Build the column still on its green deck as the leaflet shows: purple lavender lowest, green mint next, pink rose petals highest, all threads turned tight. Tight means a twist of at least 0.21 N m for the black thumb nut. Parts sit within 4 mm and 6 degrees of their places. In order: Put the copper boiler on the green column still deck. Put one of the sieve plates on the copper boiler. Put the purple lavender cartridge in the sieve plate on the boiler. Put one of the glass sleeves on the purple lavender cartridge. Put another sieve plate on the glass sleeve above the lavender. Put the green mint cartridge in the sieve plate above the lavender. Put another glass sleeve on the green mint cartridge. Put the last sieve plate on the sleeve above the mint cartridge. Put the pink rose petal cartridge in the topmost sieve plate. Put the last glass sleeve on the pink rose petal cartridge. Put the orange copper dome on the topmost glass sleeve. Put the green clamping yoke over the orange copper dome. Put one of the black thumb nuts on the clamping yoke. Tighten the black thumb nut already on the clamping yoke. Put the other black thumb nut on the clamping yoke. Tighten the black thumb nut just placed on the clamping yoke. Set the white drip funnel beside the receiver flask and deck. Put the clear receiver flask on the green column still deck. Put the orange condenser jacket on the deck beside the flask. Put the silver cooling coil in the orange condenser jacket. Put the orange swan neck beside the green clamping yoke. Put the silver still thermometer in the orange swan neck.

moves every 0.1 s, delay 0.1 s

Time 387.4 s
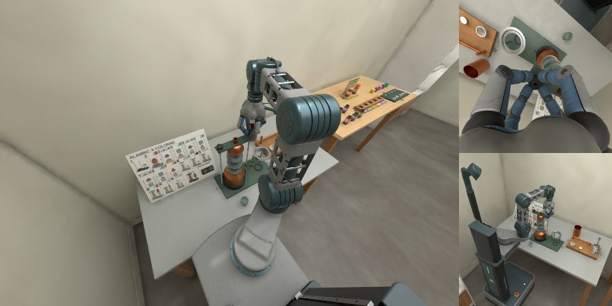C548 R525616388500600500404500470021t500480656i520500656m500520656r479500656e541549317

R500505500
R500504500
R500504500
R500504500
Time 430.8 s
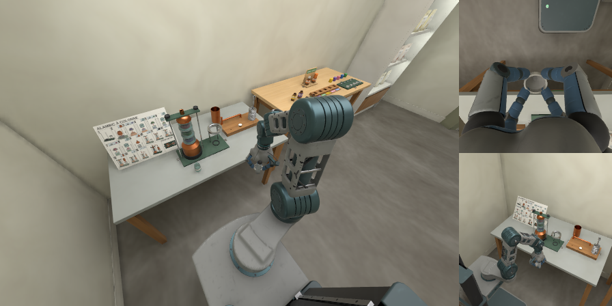C548 R536664372500600500403500525038t500472656i528500656m500529656r471500656e549550319

R450502513
R450502513
R450501513
R450502514
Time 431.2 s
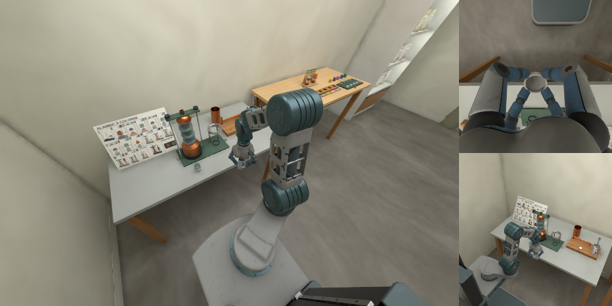C548 R515665378500600500403500525038t500472656i528500656m500529656r471500656e538551328

R450503514
R450505515
R451506515
R451507515500499501500
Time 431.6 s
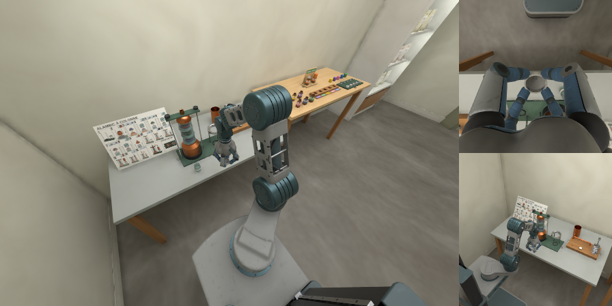C548 R493666384500600500403500525038t500472656i528500656m500529656r471500656e525554337

R451507516
R451507516
R451507516501500500500
R451507515e467518515
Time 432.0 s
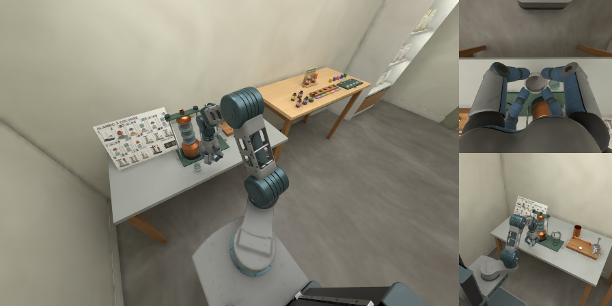C548 R469670392500600499403500525038t500472656i528500656m500529656r471500656e506561348

R452508515
R459508513
R466509510
R479510507
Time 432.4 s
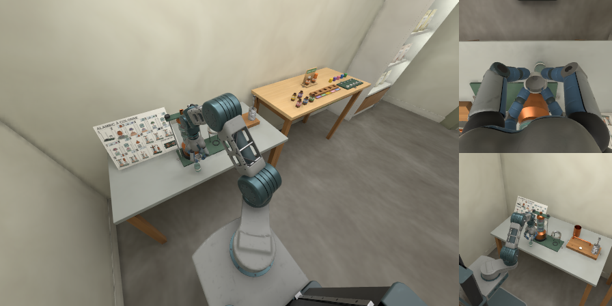C548 R453673397500600499403501525038t500472656i528500656m500529656r471500656e495567352

R491511504
R497508501
hold
hold
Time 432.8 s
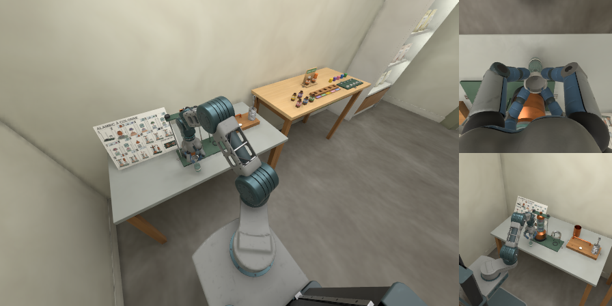C548 R449677398500600500403500525038t500472656i528500656m500529656r471500656e490571355

hold
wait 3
R501502500
R501505500t500521490i465501479r535501480
R501506500
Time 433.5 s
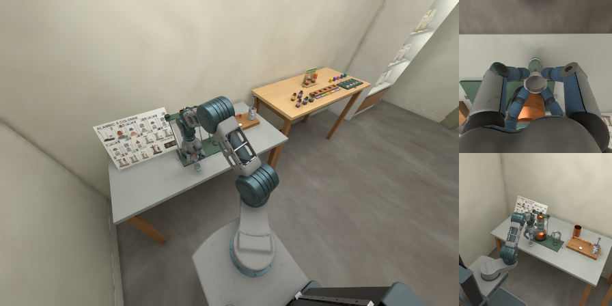C548 R449677398500600500403500525038t500472656i528500656m500529656r471500656e490571355

R500505500
R500505500
R500505500
R500505500
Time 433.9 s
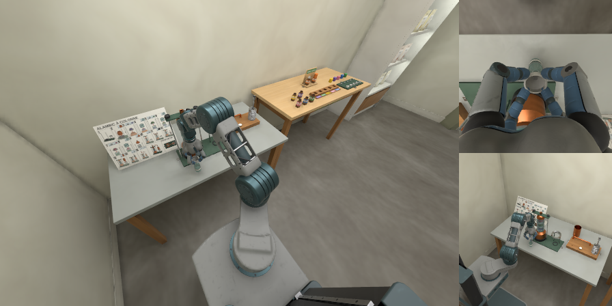C548 R449679398500600500403500525038t500472656i528500656m500529656r471500656e489572355

R500505500
R500506500
R500506500
R500505500
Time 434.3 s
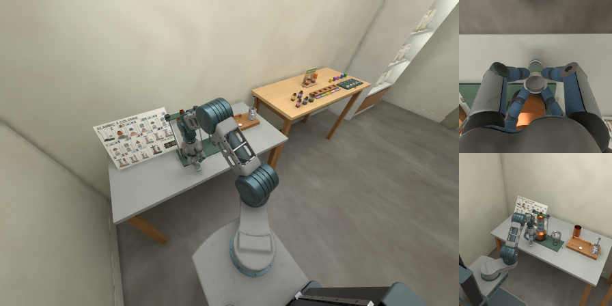C548 R449682398500600500403500525038t500472656i528500656m500529656r471500656e489574356

R500504500
hold
hold
Rt500516493i472501485m500472485r528501486
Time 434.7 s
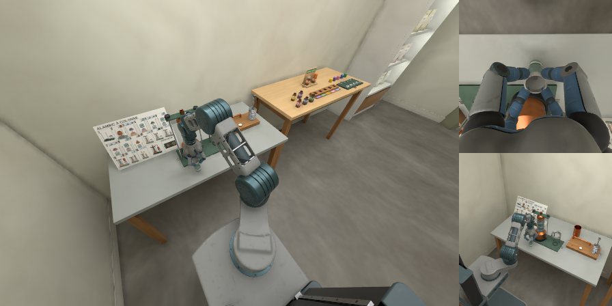C548 R449683398500600500403500525038t500472656i528500656m500529656r471500656e488574357

Rt500506498i490500496m500490496r510500496
Rt500499500i501500500m500501500r499500500
R500500500t500497500i503500500m500503500r497500500
Rt500495500i505500500m500505500r495500500
R500500500t500490500i510500500m500510500r490500500
Rt500491501
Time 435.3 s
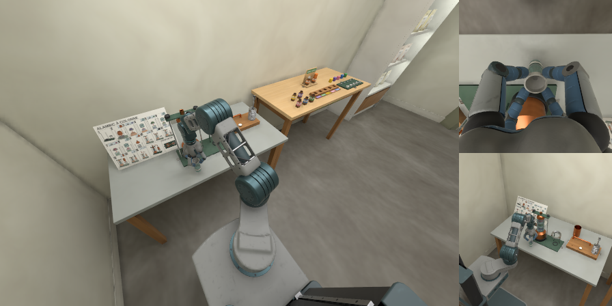C548 R449683398500600500403500525045t500468656i532500657m500532657r468500657e488574356

Ri506500501m500505501r494500501
hold
hold
R501488500501501502500t500492500i508500500m500508500r492500500
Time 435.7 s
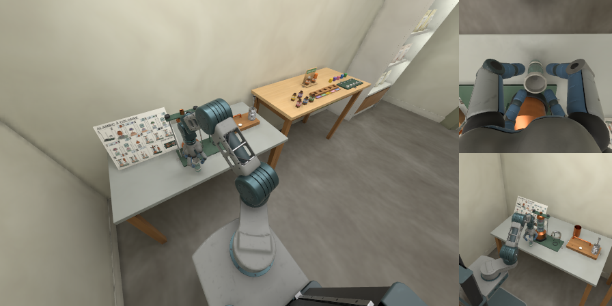C548 R449683398500600500403500525061t500460657i540500658m500540657r459500657e488574356

R501477500502503505500i508500500
R505474498503507510500
R508478496503511515500
R512480494503513519500
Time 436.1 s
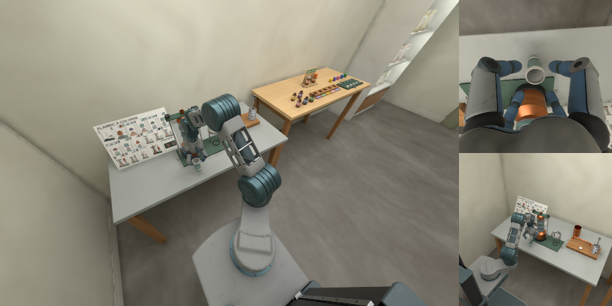C548 R450675398489599504406489532077t500452657i548500658m500548657r452500657e495569353

R516483492503513520500
R519487491502513520500
R521492491501512520500
R522498491500511520500
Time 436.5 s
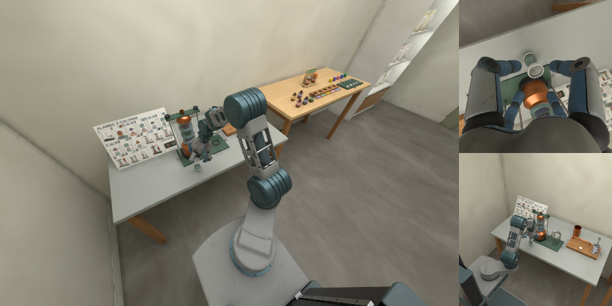C548 R456668395463592513421462548077t500452657i548500658m500548657r452500657e512560346

R523503491499511519500
R522509492499511520500
R520514494498510521500
R517518496497509521500
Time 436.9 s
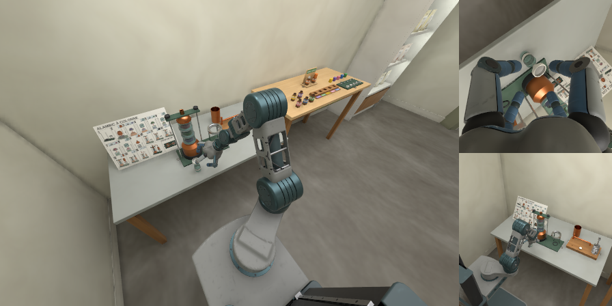C548 R465670392441578521444442559077t500452657i548500658m500548657r452500657e525560346

R513521497497509521500e525537529
R509523499497508522500
R504524500496508522500
R499525503495507522500
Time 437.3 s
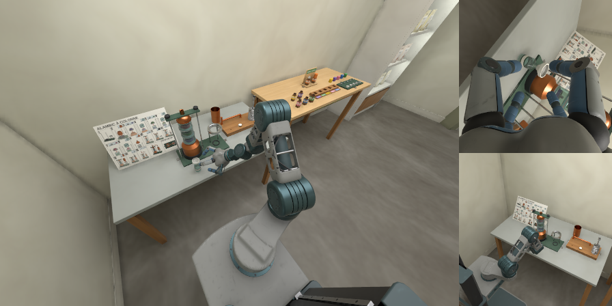C548 R469678391423558527472432568077t500452657i548500658m500548657r451500657e535574357

R495525504495506522500
R494520504496505519500
R493513503498503514500
R495507501499501508500
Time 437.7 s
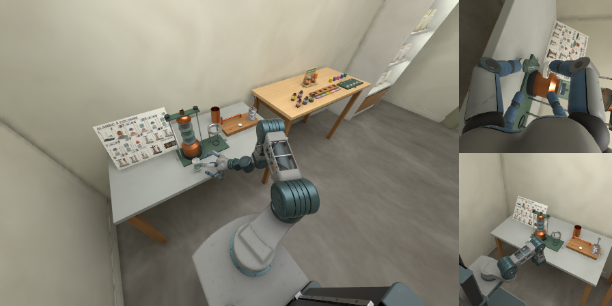C548 R466686393411535531499433574077t500452657i548500658m500548657r451500657e542604369

hold
hold
hold
R488502504
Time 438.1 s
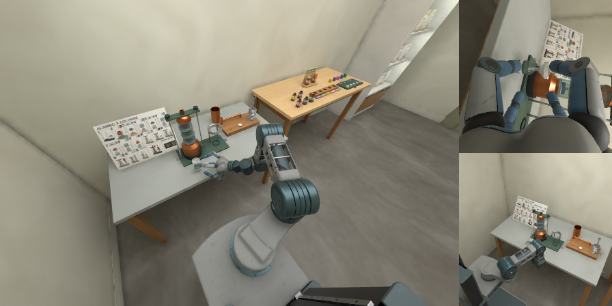C548 R466687393411532531501433574077t500452657i548500658m500548657r451500657e542606369

R477505507
R470507509
R470508510
R474509508
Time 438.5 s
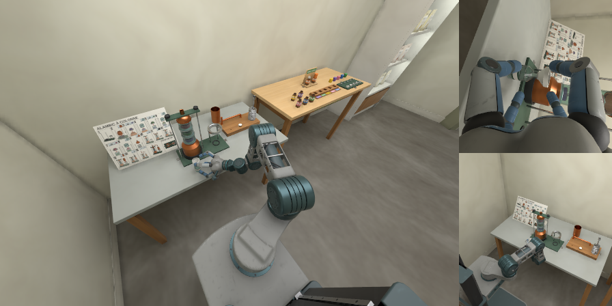C548 R456689396410532530501433574077t500452657i548500658m500548657r451500657e535608371

R479510507
R489513504
R496515501
R500511500
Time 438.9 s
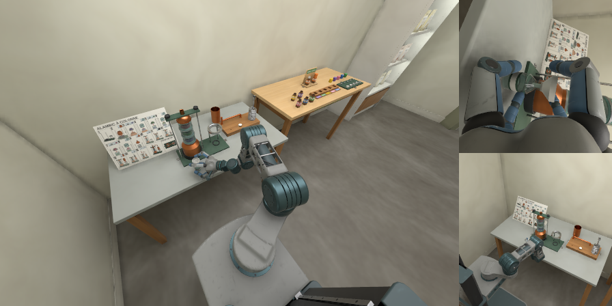C548 R449695398410532530501433574077t500452657i548500658m500548657r451500657e526614374

hold
hold
hold
Rt500512500i488500500m500488500r512500500
hold
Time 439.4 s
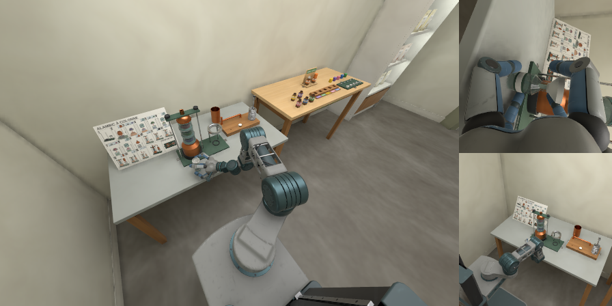C548 R449696398411532531501433574073t500454657i546500658m500546657r454500657e526615374

Rt500512500i488500500m500488500r512500500
Rt500509500i487500500m500488500r508500500
Rt500499500i488500500m500488500r499500500
Rt500502499i495500500m500495500r503500499
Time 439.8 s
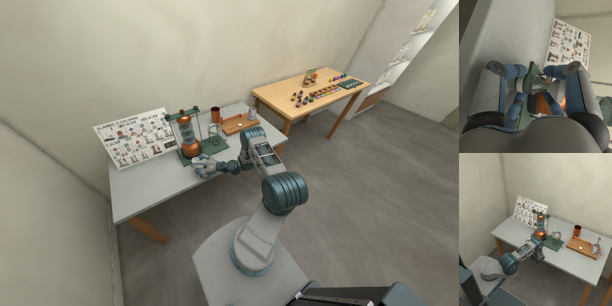C548 R449696398411532531501433574050t500464658i532500658m500532658r460500659e526615374

Rt500505498i498500498m500499498r509500497
Rt500510497i496500496m500496496r514500496
Rt500510497i494500496m500494496r515500495
hold
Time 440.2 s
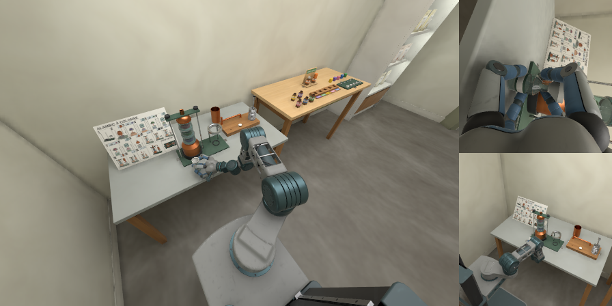C548 R449696398411532531501433574043t500465657i526500655m500527655r461500658e526615374

R500492500m500497499r514500496
R500479500500501500500
R501467499500505500500
R502459497500511500500
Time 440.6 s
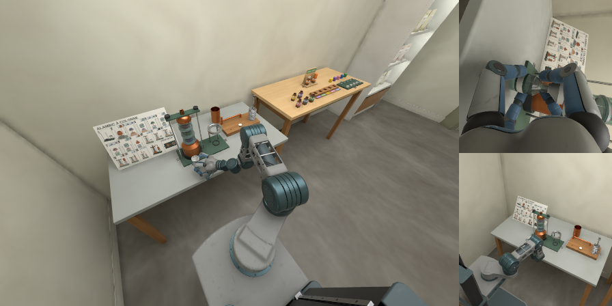C548 R449690398411533532502433574041t500465657i523500654m500525654r462500657e526611373

R504457496500515500500
R506459496500517500500
R509462497500518500500
R514464497500518501500
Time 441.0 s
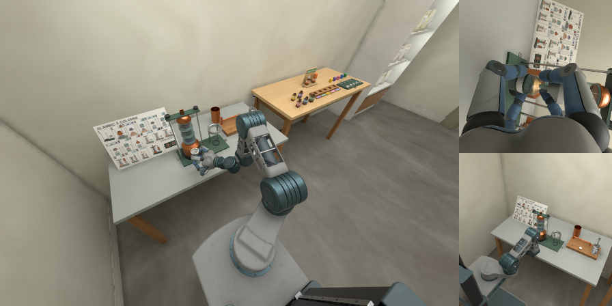C548 R451673397420533551518433572041t500465657i523500654m500524654r462500657e521592368

R521468499500517501500
R530474503501515500500
R535485510501512500500
R538498517500510500500
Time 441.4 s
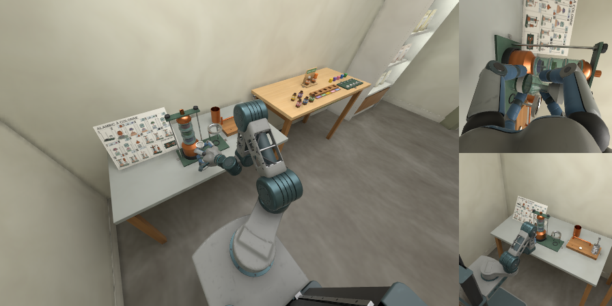C548 R462660398434533567534433566041t500465657i523500654m500524654r462500657e519578363

R537508522500508500500
R533515525500505500500
R528520527500505500500
R524523529500507500500
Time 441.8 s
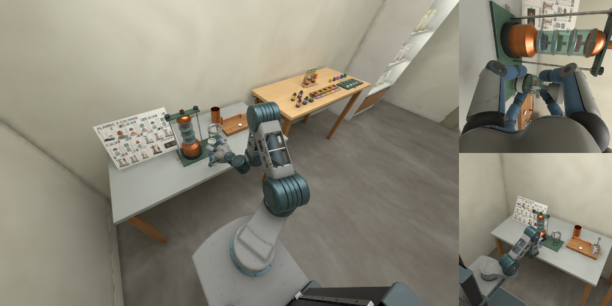C548 R477664408441533574541433562041t500465657i523500654m500524654r462500657e530580364

R519526531500507500500
R516527532500504500500
R513528533500502500500
R509528533
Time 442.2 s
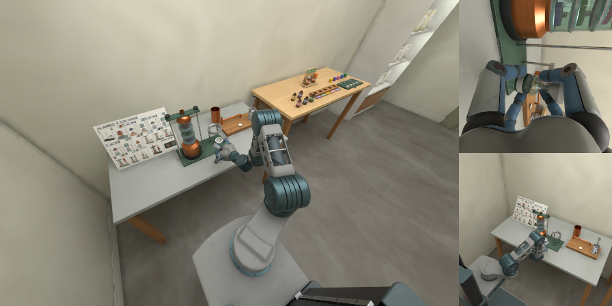C548 R485676422447532578546433559041t500465657i523500654m500524654r462500657e536590370

R505529533
R503528534
R501524531m499499500r514499496
R498518525m499499500r514499496
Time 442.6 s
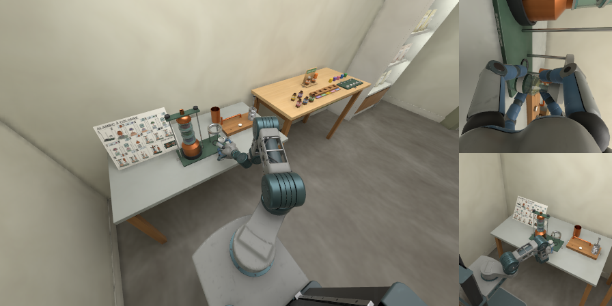C548 R488688436447532579546433558041t500465657i523500654m500524654r462500657e538602376

R497510516m499498499r514499496
R498504507m499498499r514498496
Rm499498499r514498496
Rm499499500r514498496
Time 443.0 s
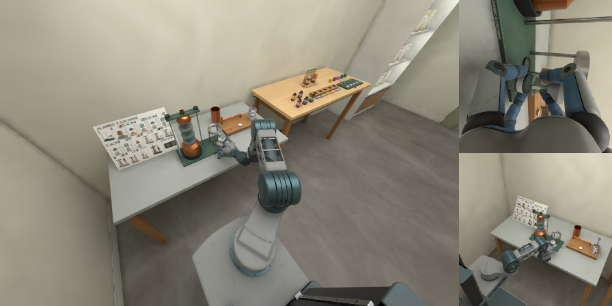C548 R487692442447532578546433559041t500465657i523500654m500524654r462500657e537607378

Rm499499500r514498496
R497499504m499499499r514498496
R491499512m499498499r514498496
R486500518m499498499r514498496
R485500520m499498500r514498496
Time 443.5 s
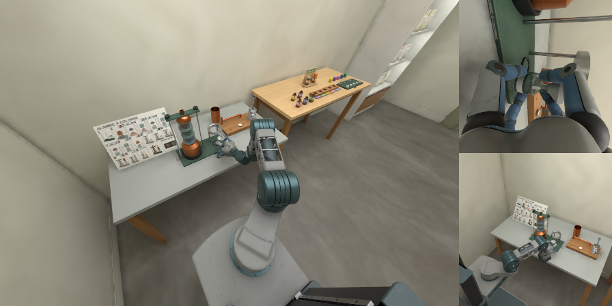C548 R485692445447532578546433558041t500465657i523500654m500525654r462500657e535607379

R486499521m499498500r514498496
R486499521m499498499r514498496
R486500520m499498499r514498496
R487500518m499498499r514498496
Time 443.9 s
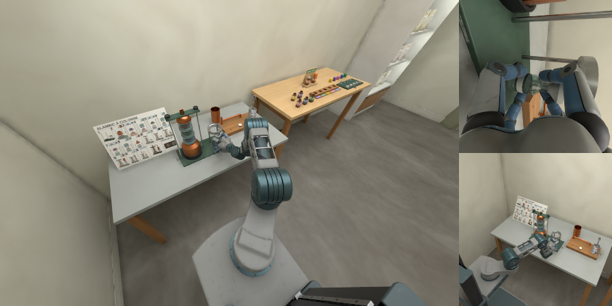C548 R479692454447532578546433559041t500465657i523500654m500524654r462500657e528607381

R491499512m499499499r514498496
R496499505m499499499r514498496
Rm499498499r514498496
Rm499498500r514497496
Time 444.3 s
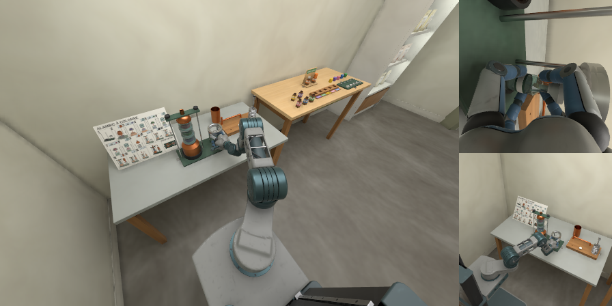C548 R475692459447532578546433559041t500465657i523500654m500524654r462500657e524608382

Rm499498500r514497496
R500501500m499498500r514497496
R500503500m499498499r514497496
R500504500m499498499r514497496
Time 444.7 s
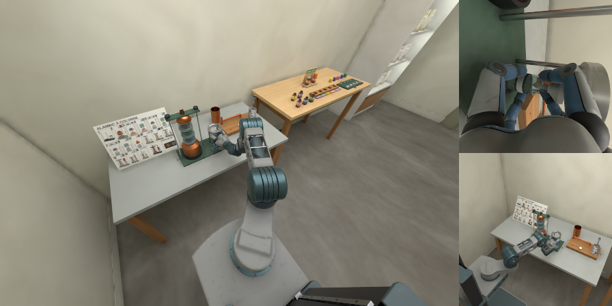C548 R475692459447532578546433559041t500465657i523500654m500524654r462500657e524608382

R500504500m499498499r514497496
R500504499m498499499r514497496
R500504499m498499499r514497496
R500503500m498499499r513497496
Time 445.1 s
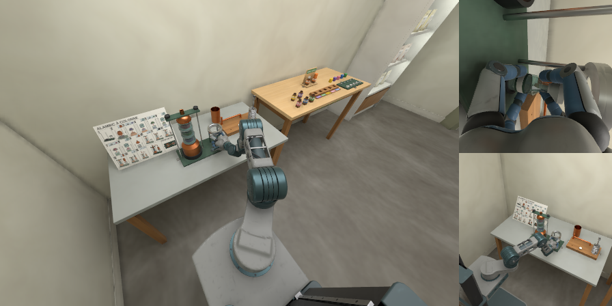C548 R475694459447532578546433558041t500465657i523500654m500524654r462500657e524610382

Rm498498499r513497496
R500500500m498498500r513497497
Rm499498500r513497497
Rm498499500r513497497
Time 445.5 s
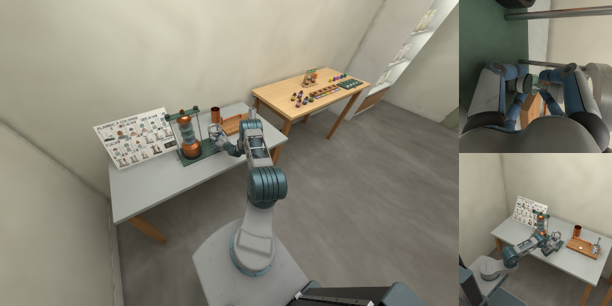C548 R475694459447532579546433558041t500465657i523500654m500524654r462500657e524610382

Rm498499499r513497496
Rm498498499r513497496
Rm498498499r513497496
Rt500505499m499499500r509498498
Rt500501500i499500500m499500500r502499500
Rt500499500i502500500m500502500r498500500
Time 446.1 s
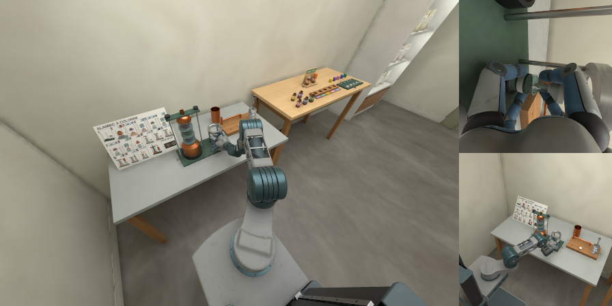C548 R475694459447532579546433558041t500464657i523500654m500524654r462500658e524610382

Rt500497500i504500500m500504500r496500500
Rt500494500i510500501m500510501r493500500
Rt500493499i513500502m500512502
Rt500496500i513500503m500512503
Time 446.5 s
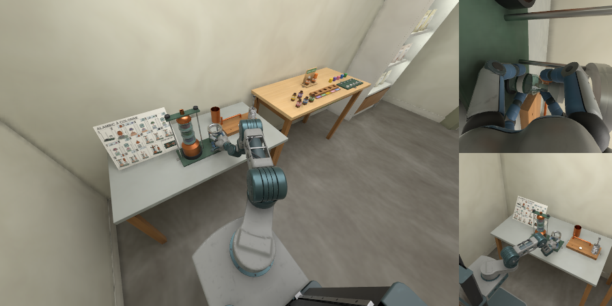C548 R475694459447533578546433559049t500460658i527500654m500529654r458500658e524610382

Rt500500499i509500502r502500499
R502499497t500502500i506500501m500505501
R508498489i503500501
R515497480i502500501m500502500r502500500
